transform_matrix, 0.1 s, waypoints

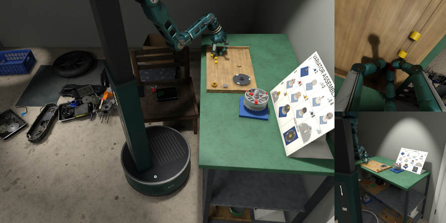R 538 86 32, 0 0 -100, -86 52 0, 18, tips 0 -22 152, 13 8 153, -13 8 153. Base. Camera -290 -1075 964, 25 65 -72, 91 -42 -6
matrix: -0.516 -0.856 -0.003 0.538 -0.856 0.516 0.000 0.086 0.002 0.003 -1.000 0.032; gripper: 0.018; thumb: 0.000 -0.022 0.152; index: 0.013 0.008 0.153; middle: -0.013 0.008 0.153
base: 0.000 0.000 0.000

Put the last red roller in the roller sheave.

matrix: -0.533 -0.846 -0.003 0.539 -0.846 0.533 0.000 0.086 0.002 0.002 -1.000 0.037; gripper: 0.004; index: 0.007 0.004 0.150; middle: -0.006 0.004 0.149
base: 0.000 0.000 0.001
